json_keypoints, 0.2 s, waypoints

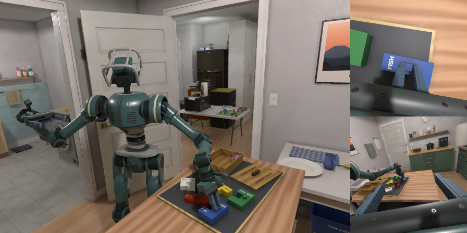R 442 -192 428, 17 98 -7, 98 -17 3, 110. L 430 580 65, 20 30 -93, 83 -56 0, 15. Base. Camera 1216 635 685, -93 -26 -26, -26 97 -5
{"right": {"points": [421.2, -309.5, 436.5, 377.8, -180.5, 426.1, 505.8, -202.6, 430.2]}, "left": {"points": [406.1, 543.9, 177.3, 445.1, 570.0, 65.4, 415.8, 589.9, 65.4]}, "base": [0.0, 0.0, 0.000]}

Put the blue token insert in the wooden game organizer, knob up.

{"right": {"points": [420.9, -309.7, 436.6, 377.5, -180.7, 426.2, 505.5, -202.8, 430.3]}, "left": {"points": [380.4, 547.7, 214.6, 418.0, 572.6, 102.5, 396.4, 589.4, 102.4]}, "base": [0.0, -0.1, 0.000]}
